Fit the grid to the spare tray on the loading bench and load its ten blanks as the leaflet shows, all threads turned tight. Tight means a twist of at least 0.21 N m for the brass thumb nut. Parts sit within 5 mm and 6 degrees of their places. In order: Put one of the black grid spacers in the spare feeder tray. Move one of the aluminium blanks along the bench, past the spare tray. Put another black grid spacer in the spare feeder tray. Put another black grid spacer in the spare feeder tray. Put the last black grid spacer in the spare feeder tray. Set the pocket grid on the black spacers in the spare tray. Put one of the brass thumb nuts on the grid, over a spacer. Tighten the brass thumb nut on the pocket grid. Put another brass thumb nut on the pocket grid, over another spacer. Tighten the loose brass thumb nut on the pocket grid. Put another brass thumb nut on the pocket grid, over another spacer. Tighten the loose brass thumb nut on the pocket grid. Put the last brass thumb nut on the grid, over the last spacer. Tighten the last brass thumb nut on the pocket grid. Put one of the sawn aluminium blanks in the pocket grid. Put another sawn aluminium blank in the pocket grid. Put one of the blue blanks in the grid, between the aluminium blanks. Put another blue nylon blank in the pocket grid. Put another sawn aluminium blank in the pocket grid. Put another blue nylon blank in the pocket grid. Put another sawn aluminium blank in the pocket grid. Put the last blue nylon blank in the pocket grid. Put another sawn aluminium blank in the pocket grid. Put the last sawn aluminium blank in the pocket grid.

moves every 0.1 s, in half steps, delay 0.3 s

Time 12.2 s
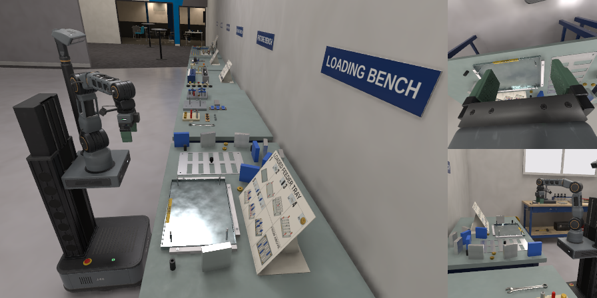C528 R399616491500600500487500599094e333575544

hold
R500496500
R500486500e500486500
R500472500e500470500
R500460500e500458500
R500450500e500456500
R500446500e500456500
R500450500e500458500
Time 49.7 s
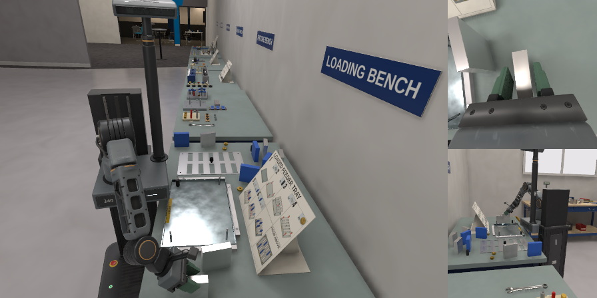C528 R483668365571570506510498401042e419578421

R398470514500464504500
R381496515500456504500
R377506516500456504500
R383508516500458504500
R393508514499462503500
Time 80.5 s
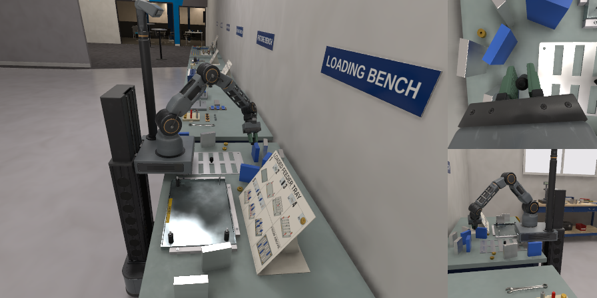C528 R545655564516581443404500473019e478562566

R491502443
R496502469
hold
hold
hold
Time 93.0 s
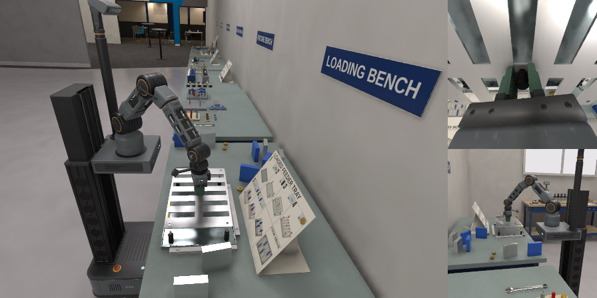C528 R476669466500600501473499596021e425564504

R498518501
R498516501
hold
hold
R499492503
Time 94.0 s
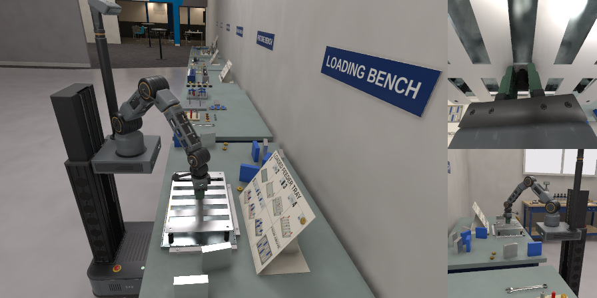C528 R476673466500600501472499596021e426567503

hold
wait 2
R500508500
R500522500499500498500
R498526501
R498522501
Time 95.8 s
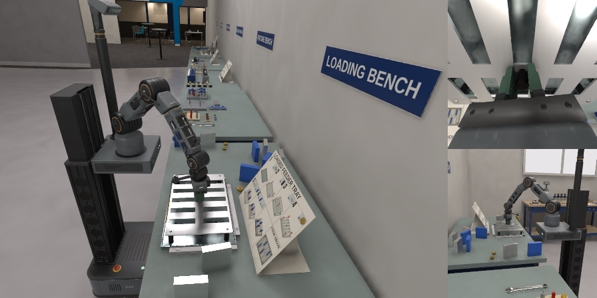C528 R476678466501600500472500596021e428568502

hold
hold
R502502504500498500500
R505498507
R502496504
R500496500500500500500
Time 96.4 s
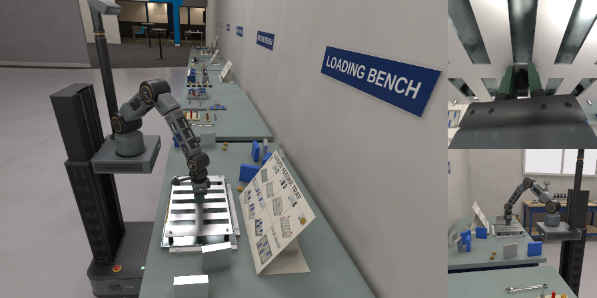C528 R476680466501600500472500596021e428569502

R496496495500502500500
R495496493500504500500
R498496496500502500500
R504496498500500500500
R507496497
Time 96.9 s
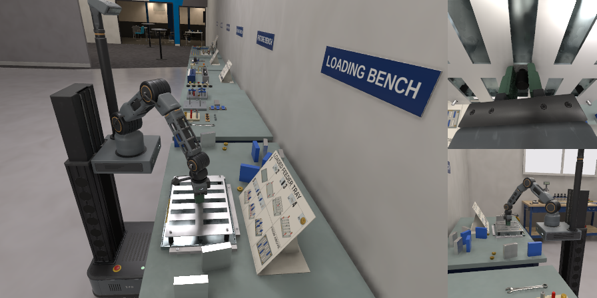C528 R476680466501600500471500596021e428569502

R506494500499502498500
R504494500499500498500
R501494502
R496494506499498498500
R494494507500496500500
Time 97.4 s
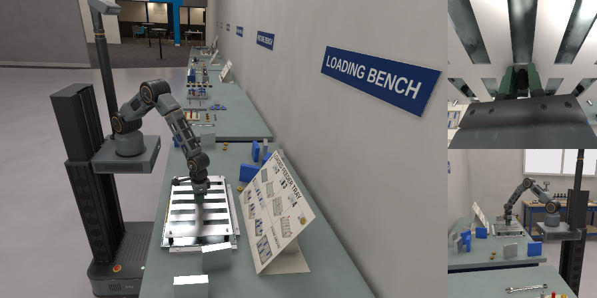C528 R476680466501600501472500596021e429570501

R499494503500498500500
R502496499500500500500
R504500498
R502504499
hold
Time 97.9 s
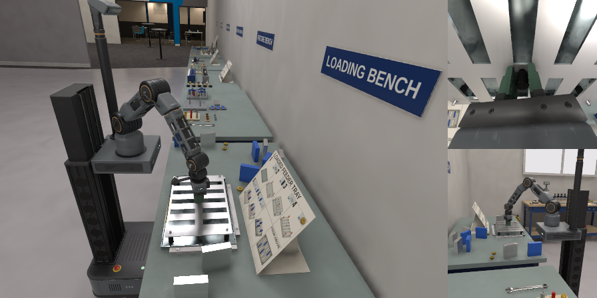C528 R476680466502600500471500596021e428569502

hold
R500502500500500500515
hold
hold
hold
hold
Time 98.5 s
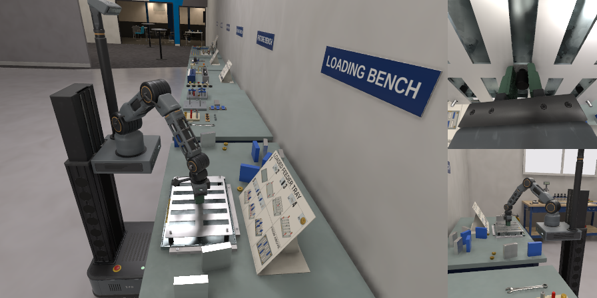C528 R476681466502600500471500596021e429570501

hold
R500496500
R501472502
R505446507500500500517
R530432526500498500500
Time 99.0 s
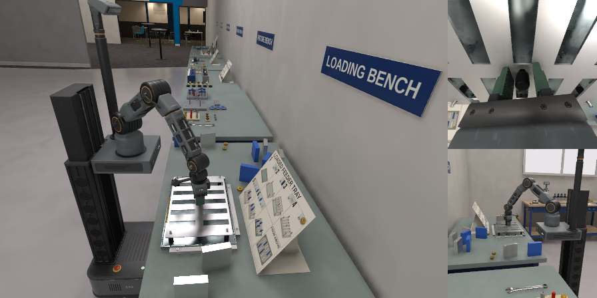C528 R476681466502600500471500596036e429570501

R563434547500494500500
R589452567499492503500
R598474579501492502500
R604492583500490500500
R605500582500490500500
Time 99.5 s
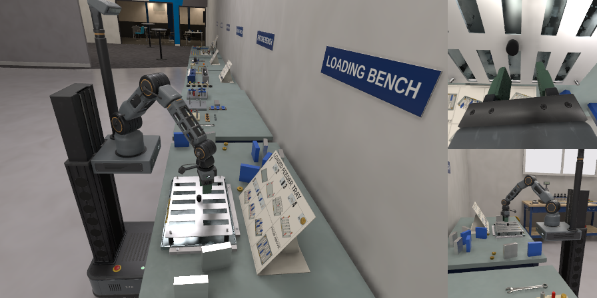C528 R485667473502600500468501595051e427565507

R604512583500490500500
R600526580502490499500
R587552570502492499500
R571572555500494500500
R541574531
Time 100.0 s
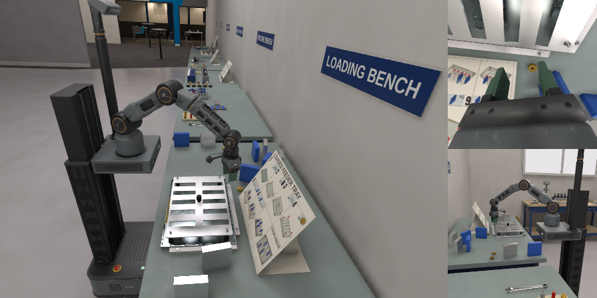C528 R512666495500600500460500592053e440574517

R515562511
R503536501
hold
hold
R499500498
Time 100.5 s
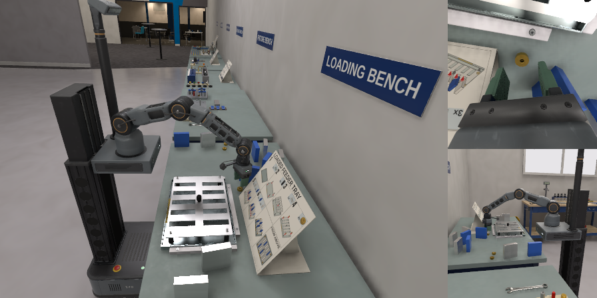C528 R525682505500600500457500590053e452593522

hold
hold
R500522500
R499542498500500500460
R499552498500500500460
R499544498500500500460
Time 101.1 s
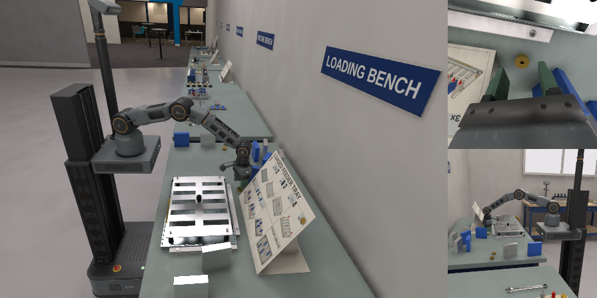C528 R525683505500600500457500590053e452594522

R500526500
R500510500500500500460
R500500500499500498460
hold
hold
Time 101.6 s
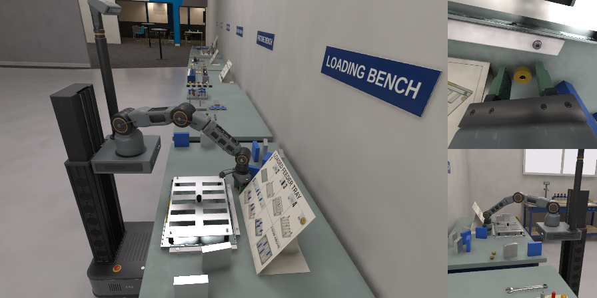C528 R525693504500600500457500590041e454601521

hold
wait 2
R498478501500498500500
R494456502500492500500
R477446507500470500500
R458448513501446502500
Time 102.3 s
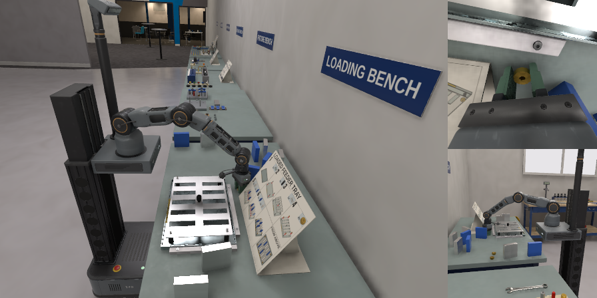C528 R525693504501600500457501590027e454600521

R443446519500426500500
R434446523500414500500
R429450523498410501500
R429454523499410503500
R438460522501418502500
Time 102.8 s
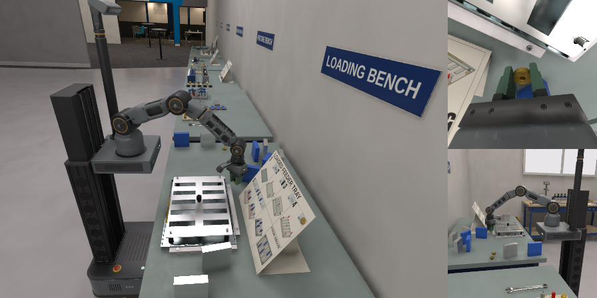C528 R517680507501600500428501569027e448584523

R447472518501430502500
R465496510500456500500
R484518504500478500500
R496518502
hold
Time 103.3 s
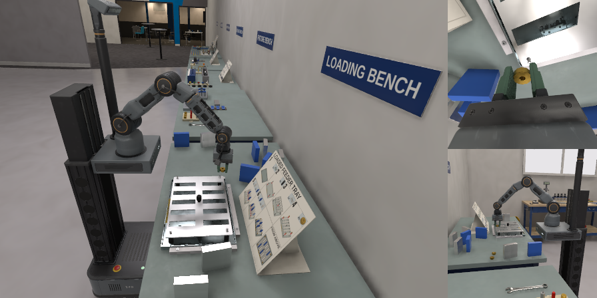C528 R500669513501600500400501500027e436566527

hold
R500514500
R501530502498500501500
R501534502
R500528500
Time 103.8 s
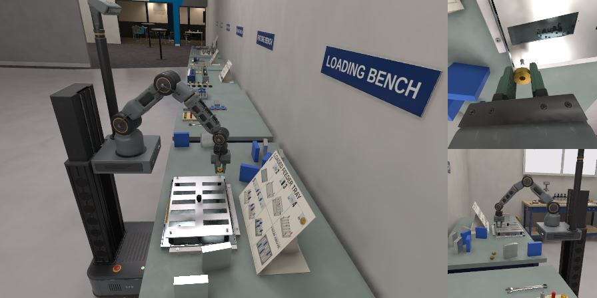C528 R498672514501600500400501490027e436566527

R500516500
hold
hold
hold
R499504498
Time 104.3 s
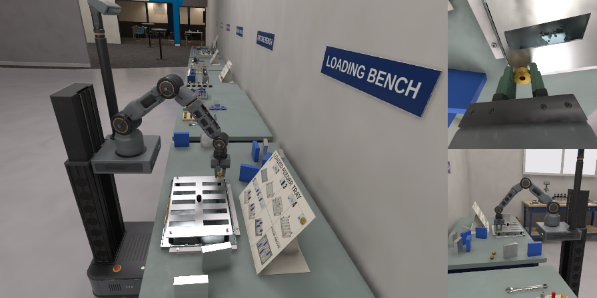C528 R498679514501600499400501490027e439569526

R499508498500508500500
R500506500500546500500
R500502500500586500500
R500500500500606500500
R498500501500610500500
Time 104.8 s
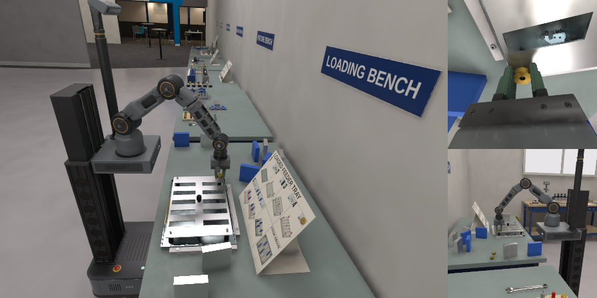C528 R498680514501600499400501496027e440570526

R498500501500610500500
R498500501500610500500
R498500501500610500500
R498500501500610500500
R498500501500612500500
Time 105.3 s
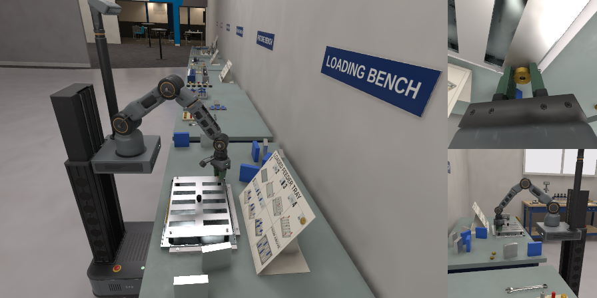C528 R498680514500600499440501580027e440570526

R498500501500612500500
R499500503500610500500
R499500503500610500500
R499500503500610500500
R499500503500612500500
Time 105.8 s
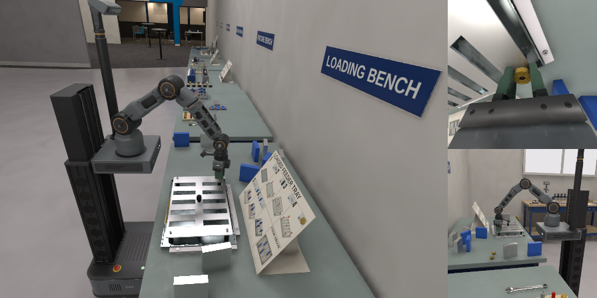C528 R498680514499600500537500593027e440571526

R499500503500612500500
R499500503500612500500
R500500504500610500500
R500500504500610500500
R502500504500610500500
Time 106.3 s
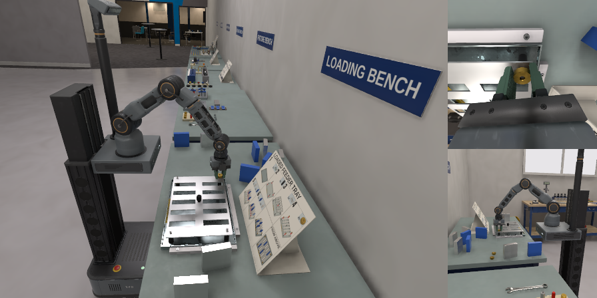C528 R498680514500600501599500517027e440571526

R502500504500612500500
R501500502500612500500
R501502502500604500516
R501502502500566500500
R502502504500524500500
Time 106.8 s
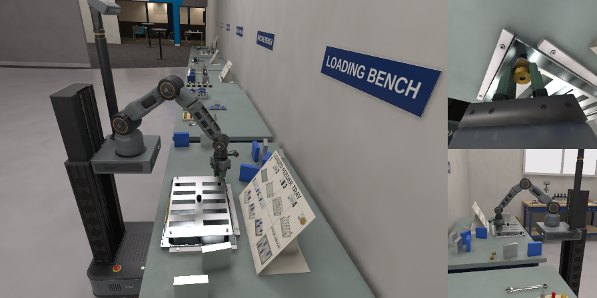C528 R498680514500600501567500425027e440571526

R501500502500504500500
hold
hold
hold
hold
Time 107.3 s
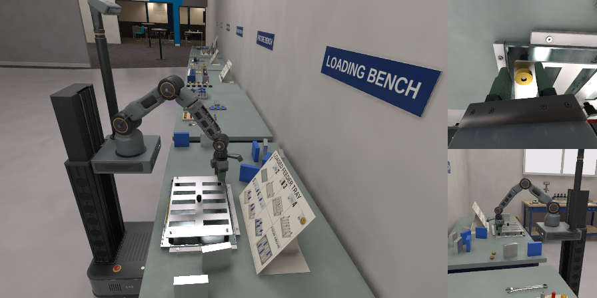C528 R499680514501600501532500405043e440571526

R499500498500452500500
R499500498498406501500
R499500498498386501500
R500500500500386500500
R500500500500384500500
R502500499500386500500
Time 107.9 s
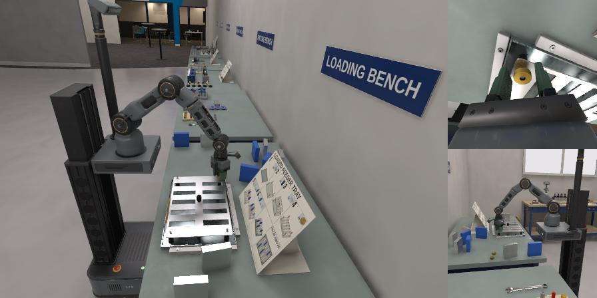C528 R498680514500600500569500428043e440571526

R500500500500386500500
R500500500500384500500
R500500500500384500500
R500500500500386500500
R500500500500386500500
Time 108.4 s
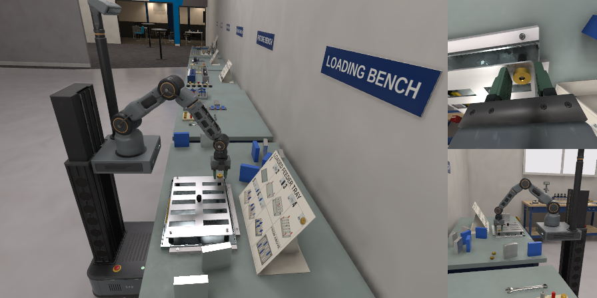C528 R498680514500600500594500535043e440571526

R500500500500386500500
R500500500500386500500
R500500500500386500500
R500500500500386500500
R500500500500384500500
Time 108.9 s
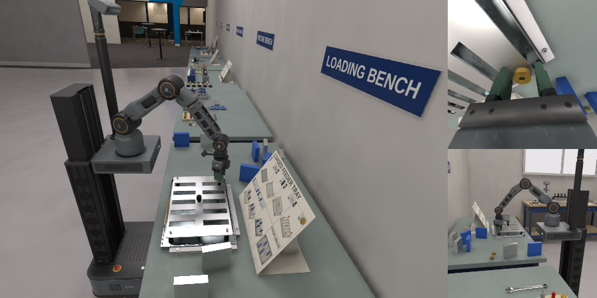C528 R499680514501600500526500597043e440571526

R500500500500384500500
R500500500500386500500
R500500500498386501500
R500500500498386501500
R500500500500384500500
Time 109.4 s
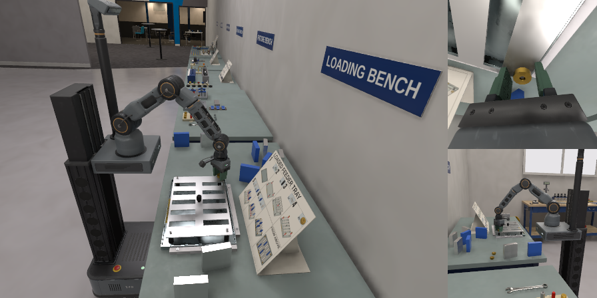C528 R499680514500600500421500562043e440571526

R500500500500384500500
R500500500500386500500
R500500500500386500500
R500500500500384500500
R500500500500394500460
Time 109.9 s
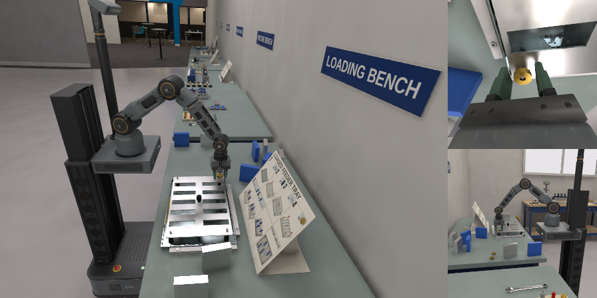C528 R499681514500600500404500472043e440571526

R500500500500432500460
R500500500500474500460
hold
R500500500500500500466
hold
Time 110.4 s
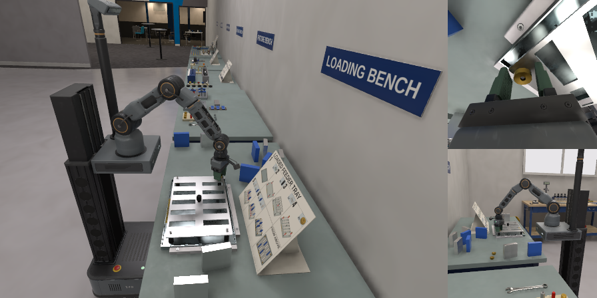C528 R499681514500600500456500410039e440571526

hold
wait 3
R500500500500548500500
R500500500500594500500
R500500500500612500500
R500500500500614500500
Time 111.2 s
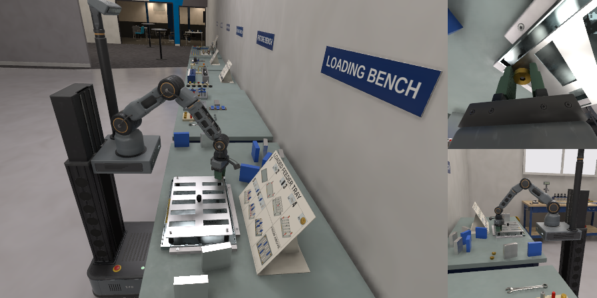C528 R498681514500600500445500417027e440571526

R500500500500616500500
R500500500500616500500
R500500500500616500500
R500500500500614500500
R501500502500614500500
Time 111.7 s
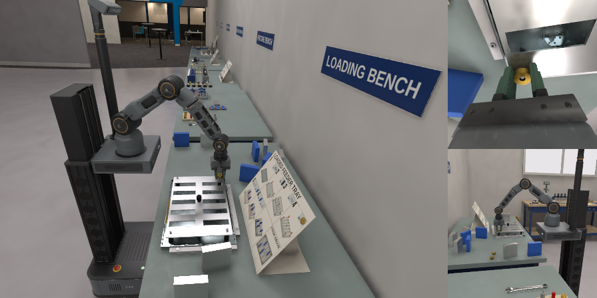C528 R498681514500600500400500506027e440571526

R501500502500616500500
R501500502500616500500
R500500500500614500500
R500500500500614500500
R502500499500616500500
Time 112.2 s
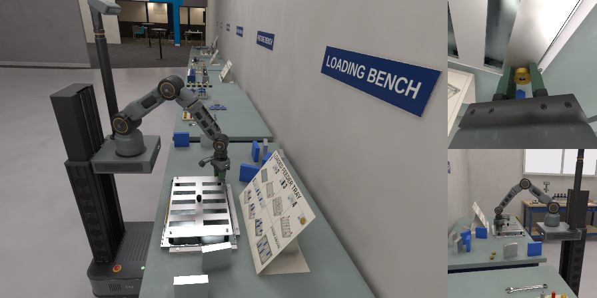C528 R498681514500600500447500585027e440571526

R502500499500614500500
R502500499500614500500
R502500499500616500500
R502500499500616500500
R502500499500616500500
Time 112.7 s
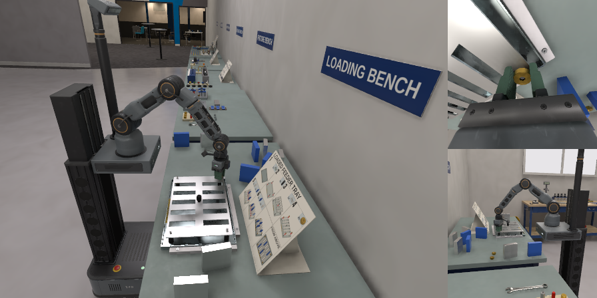C528 R498681514500600500547500588027e440571526

R500500500500616500500
R500500500500614500500
R500500500500614500500
R500500500500616500500
R500500500500616500500
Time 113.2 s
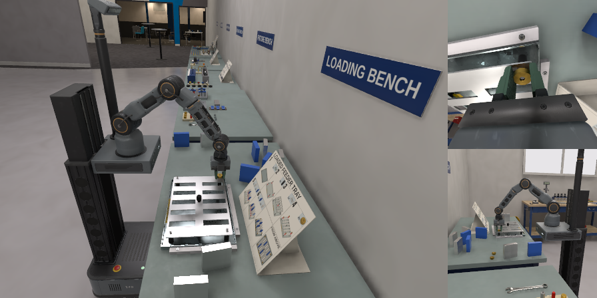C528 R498681514500600500600500491027e440571526

R500500500500614500500
R500500500500608500516
R500500500500568500500
R500500500500526500500
hold
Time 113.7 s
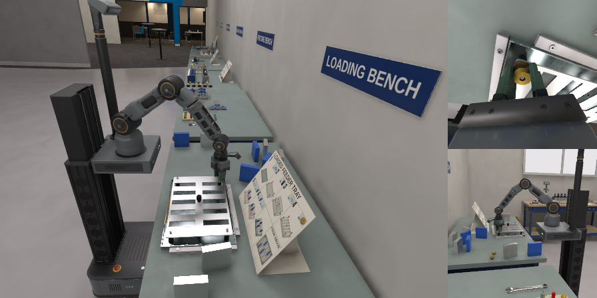C528 R499681514501600500551500414027e440571526

hold
hold
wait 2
R500500500500452500500
R500498500500404500500
R500498500500386500500
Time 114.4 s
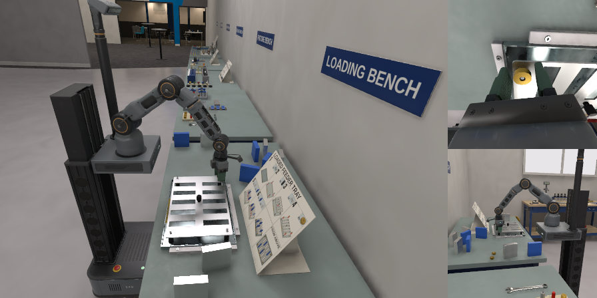C528 R499681514501600500532500405043e440571526

R500500500500386500500
R500500500500386500500
R500500500500386500500
R500500500500386500500
R500500500500384500500
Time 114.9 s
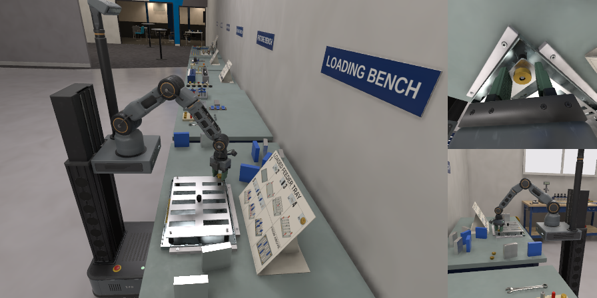C528 R498681514501600500588500453043e440571526

R500500500500384500500
R499500498500386500500
R499500498500386500500
R500500500500386500500
R500500500500384500500
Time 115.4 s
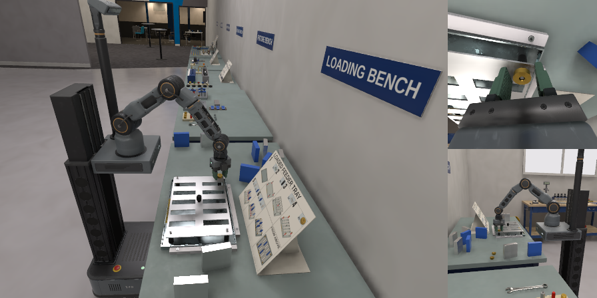C528 R499681514501600500578499563043e440571526

R500500500500386500500
R500500500500386500500
R500500500500386500500
R500500500499384498500
R500500500499386498500
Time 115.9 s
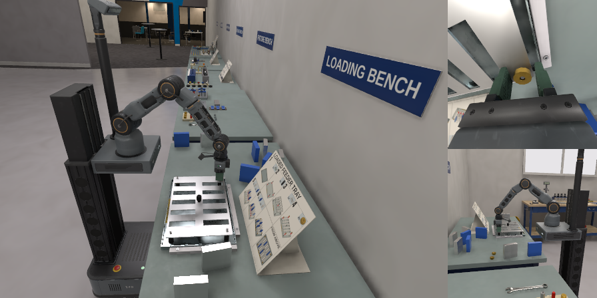C528 R498681514500600501494499600043e440571526

R500500500500386500500
R500500500498384501500
R500500500500384500500
R500500500500386500500
R500500500500386500500
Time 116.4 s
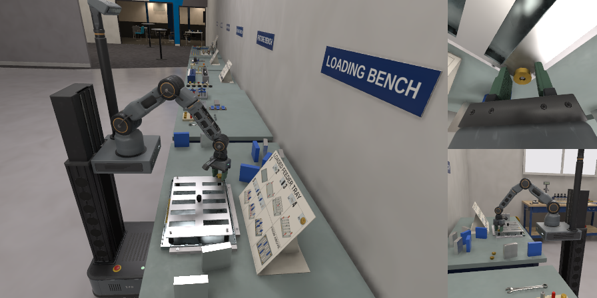C528 R498681514500600500410500544043e440571526

R500500500500386500500
R500500500500384500500
R500500500500394500460
R500500500500434500460
R500500500500474500460
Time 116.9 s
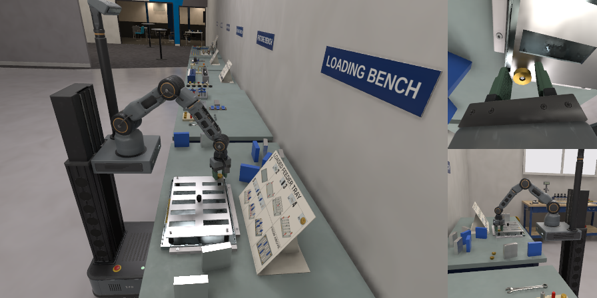C528 R498681514500600500418500443043e440571526

hold
hold
R500500500500500500466
hold
hold
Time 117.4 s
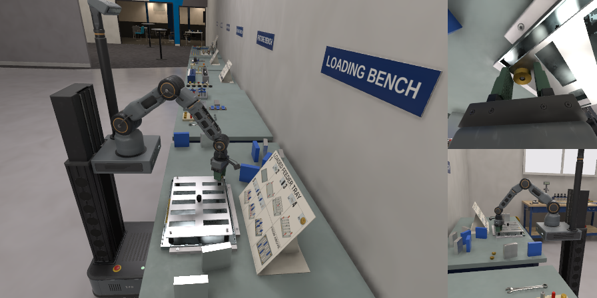C528 R498681514500600500456500410034e440571526

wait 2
R500500500500548500500
R500500500500594500500
R500500500500614500500
R500500500500614500500
R500500500500614500500
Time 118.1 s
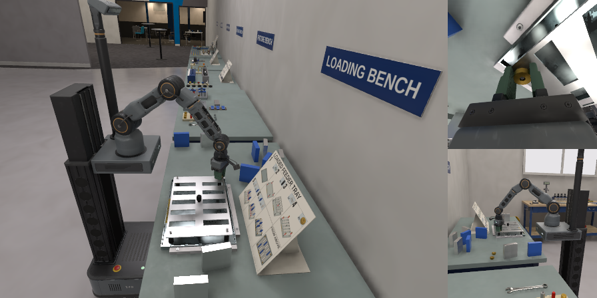C528 R498681514500600500446500416027e440571526

R500500500500616500500
R500500500500614500500
R500500500500616500500
R500500500500616500500
R500500500500614500500
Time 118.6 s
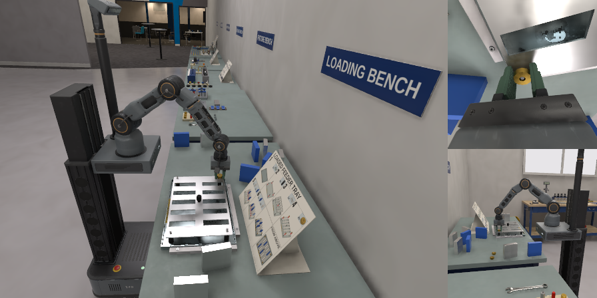C528 R498681514500600500400500506027e440571526

R500500500500614500500
R502500499500614500500
R502500499500616500500
R502500499500614500500
R502500499500616500500
